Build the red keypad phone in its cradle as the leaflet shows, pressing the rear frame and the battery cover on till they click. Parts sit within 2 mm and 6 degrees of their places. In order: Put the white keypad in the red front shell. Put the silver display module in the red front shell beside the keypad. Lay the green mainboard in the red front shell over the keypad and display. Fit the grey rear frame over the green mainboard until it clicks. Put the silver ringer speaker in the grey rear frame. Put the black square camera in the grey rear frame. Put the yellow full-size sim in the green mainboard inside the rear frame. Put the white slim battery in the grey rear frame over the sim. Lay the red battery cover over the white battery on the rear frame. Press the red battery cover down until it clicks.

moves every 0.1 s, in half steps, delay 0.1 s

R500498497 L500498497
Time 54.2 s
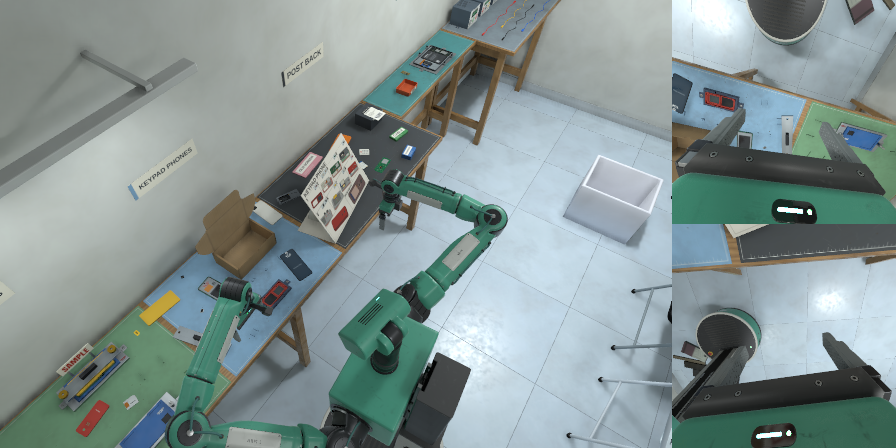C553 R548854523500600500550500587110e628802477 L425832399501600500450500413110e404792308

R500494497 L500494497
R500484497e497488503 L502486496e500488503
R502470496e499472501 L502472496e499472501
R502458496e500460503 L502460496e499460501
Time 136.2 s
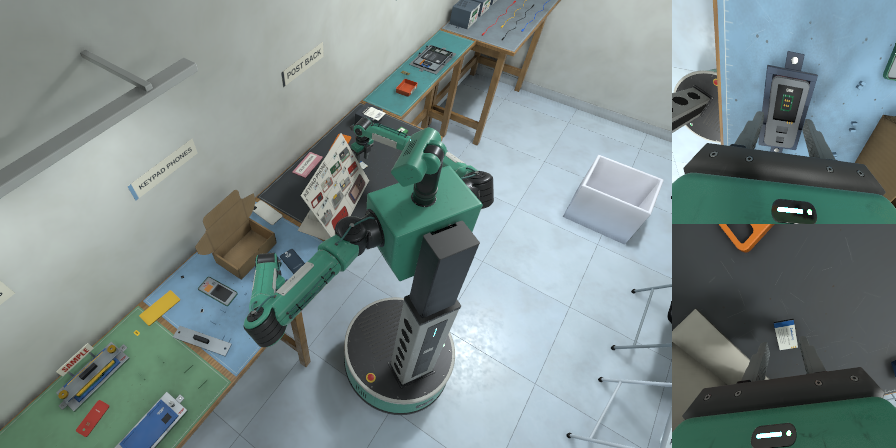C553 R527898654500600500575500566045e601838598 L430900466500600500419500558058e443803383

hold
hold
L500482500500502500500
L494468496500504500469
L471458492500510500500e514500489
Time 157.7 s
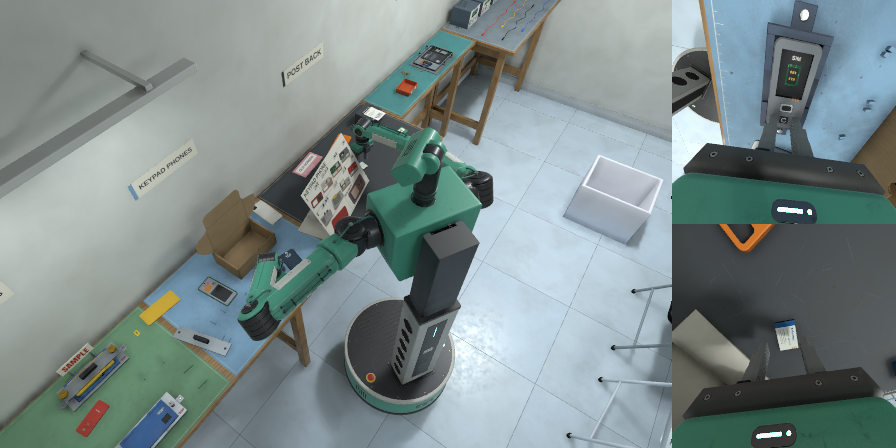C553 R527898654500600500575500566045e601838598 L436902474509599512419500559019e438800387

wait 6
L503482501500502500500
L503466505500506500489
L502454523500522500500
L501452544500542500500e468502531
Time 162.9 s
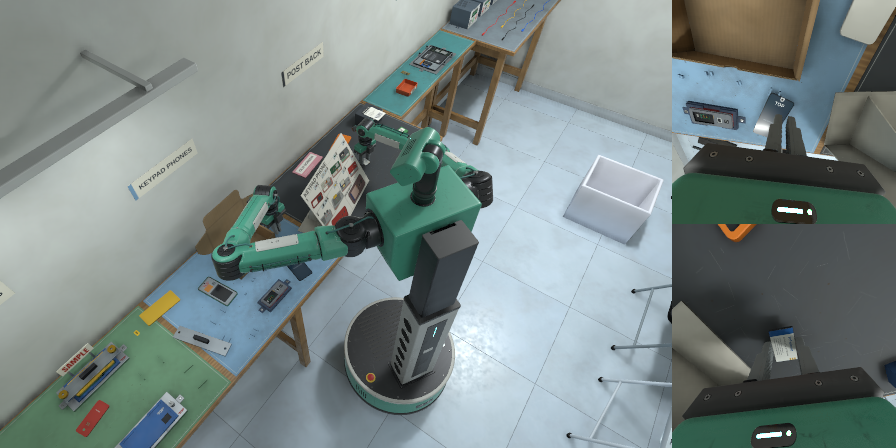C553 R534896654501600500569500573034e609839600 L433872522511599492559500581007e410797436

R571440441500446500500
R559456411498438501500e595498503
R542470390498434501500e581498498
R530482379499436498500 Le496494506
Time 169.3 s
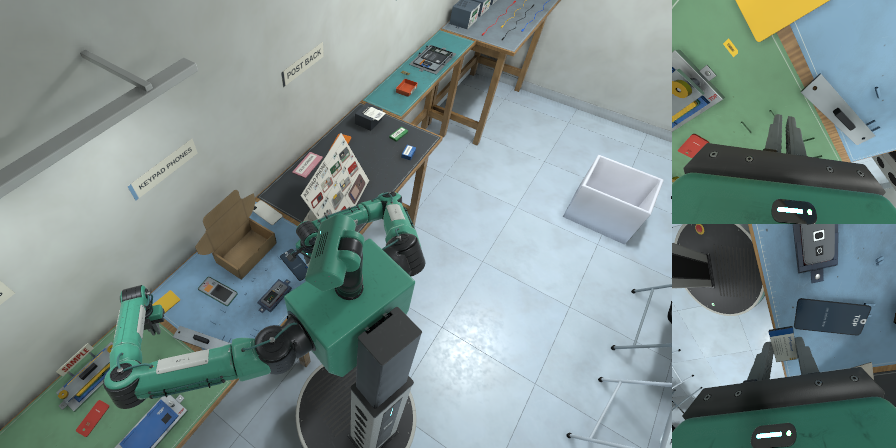C553 R470881485501600501419500559034e549841529 L320886417502599486600499506007e355799344

L394534531500582502500
L405532527500576502500
L424532519500562502500
L443530513500546502500
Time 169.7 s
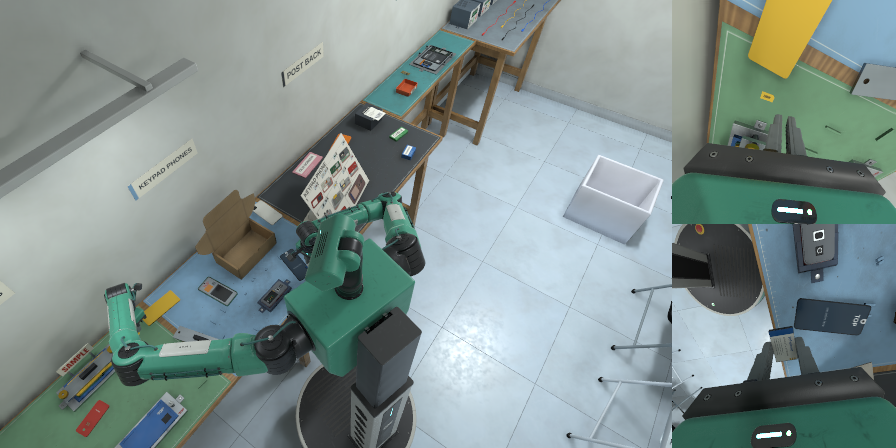C553 R470881485501600501419500559034e549841529 L301892423495599487590499457007e354803356

L467526509500528502500
L489520504500512502500
L500510502
hold
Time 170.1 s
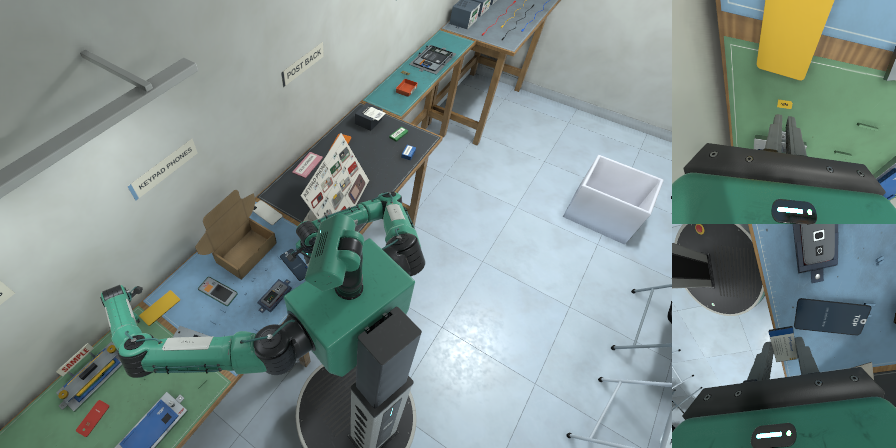C553 R470881485501600501419500559034e549841529 L295898425492599488581500442007e354808363

hold
L502496498
hold
hold
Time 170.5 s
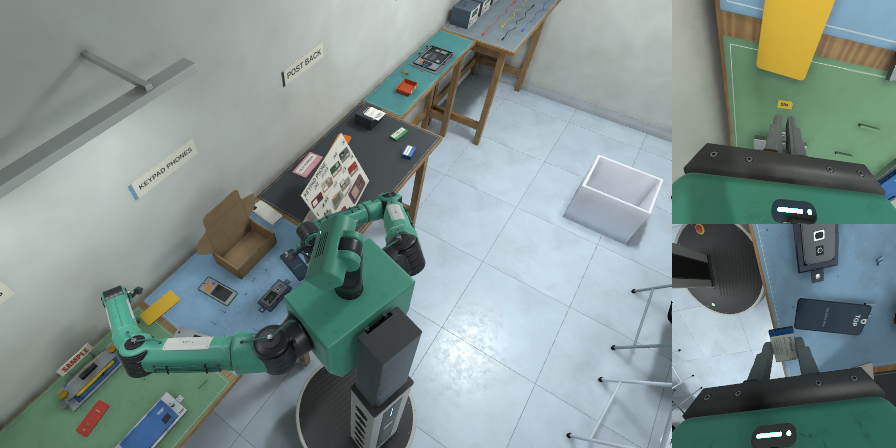C553 R470881485501600501419501559034e549841529 L295898425492599488582500442007e354808363

hold
L504510501
L504524501500498500500
L504532501500496500500
L502530502
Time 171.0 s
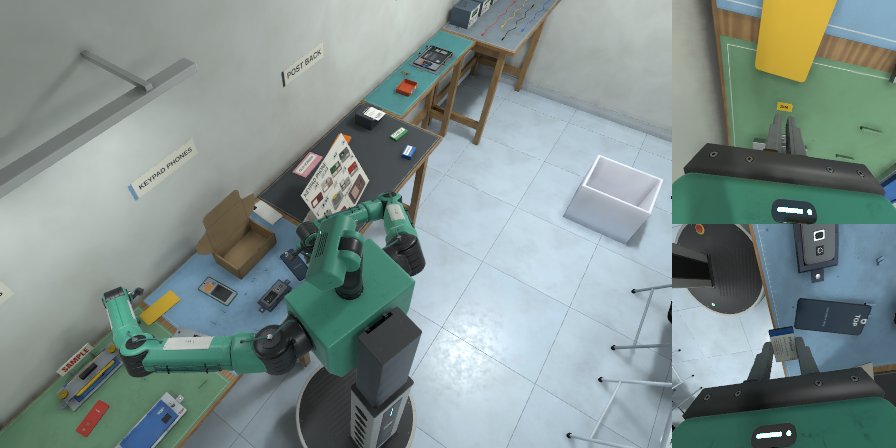C553 R470881485501600501419501559034e549841529 L295902425492599488582500443007e354810365

L504522499
L502512500
hold
hold
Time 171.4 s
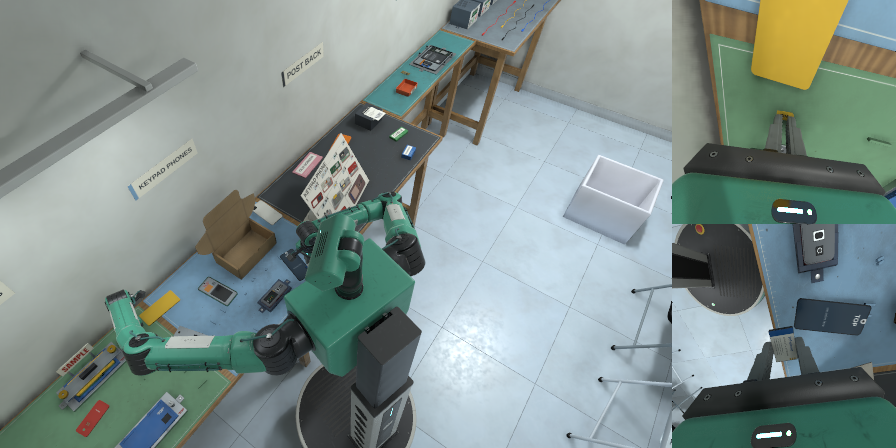C553 R470881485501600501419500559034e549841529 L295907425492599488583500444007e355812367

L504498499
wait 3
L502504498
L502508498500498500500
L505510497500492500500
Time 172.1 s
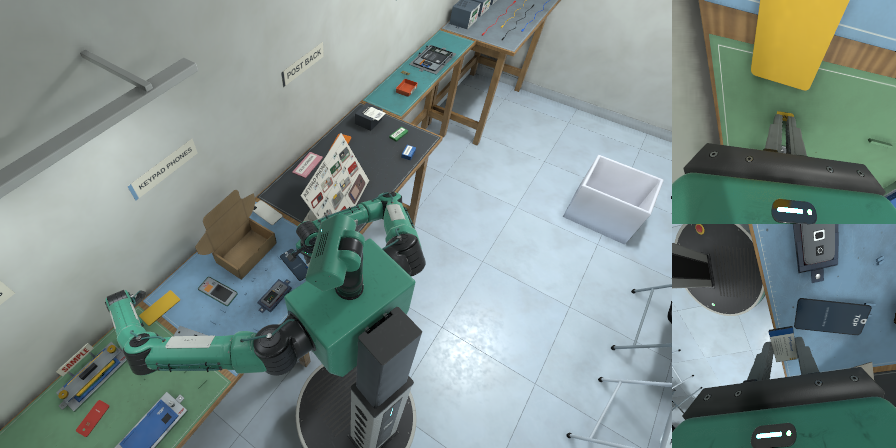C553 R470881485501600501419500559034e549841529 L295907425492599489583500444007e355813367

L507510495500484500500
L511510492500476500500
L514508489500468500500
L518508488500464498500
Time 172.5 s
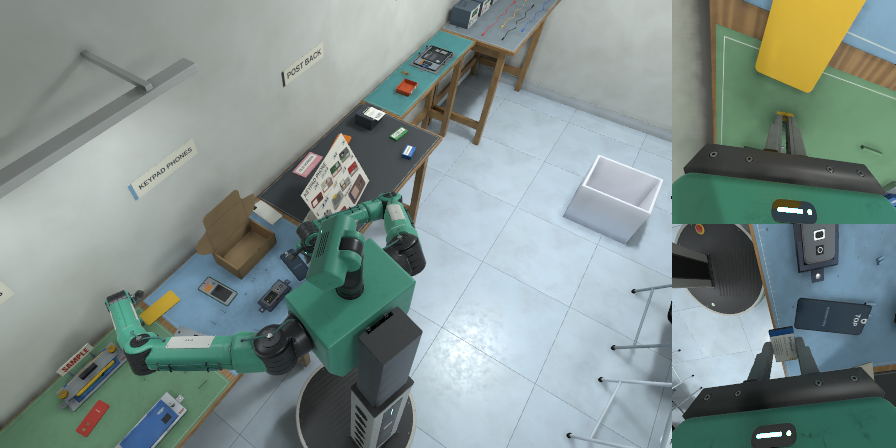C553 R470881486501600501419500559034e549841529 L296907424493599488590501456007e355813366

L518508488498462498500
L518508486498464498500
L518508486500464500500
L518508486500462500500
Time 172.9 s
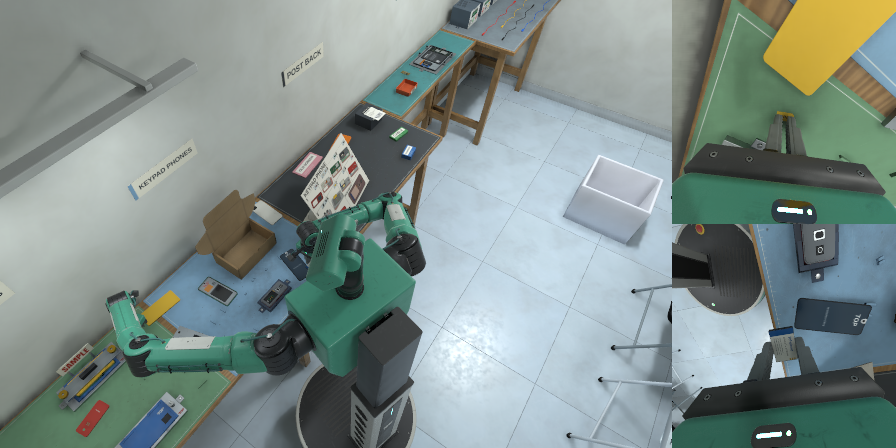C553 R470881486501600500419500559034e549841529 L299907423497599487598500481007e355812365

L516508489498464498500
L516508491498464498500
L516508491498462498500
L518508488500464500500
